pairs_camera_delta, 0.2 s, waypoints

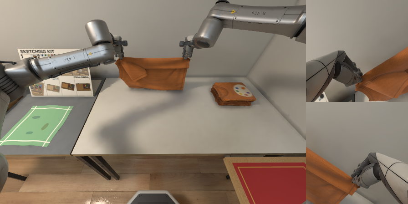R 184 -259 660, 0 42 91, 0 -91 42, 0, tips 17 43 135, 26 55 136, 7 55 135, -11 51 131. L -180 -261 660, 0 42 91, 0 91 -42, 0, tips 17 -40 135, 25 -52 135, 6 -53 136, -11 -52 132. Base. Head 0 46. Camera 561, 0 -69 -72

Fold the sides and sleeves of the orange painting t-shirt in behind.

R: position x=+0 y=+30 z=+0 rotation rx=-0.4 ry=+0.0 rz=+0.0 thumb thumb_x=+1 thumb_y=+16 thumb_z=-6 index index_x=-3 index_y=-9 index_z=-3 middle middle_x=-1 middle_y=-4 middle_z=-2 ring ring_x=+0 ring_y=+0 ring_z=+0 | L: position x=+0 y=+30 z=+1 rotation rx=-0.6 ry=+0.0 rz=+0.0 thumb thumb_x=+2 thumb_y=-20 thumb_z=-7 index index_x=-3 index_y=+9 index_z=-3 middle middle_x=+0 middle_y=+5 middle_z=-3 ring ring_x=+0 ring_y=+0 ring_z=+0 | base forward=+0 left=+0 turn_left=+0.0
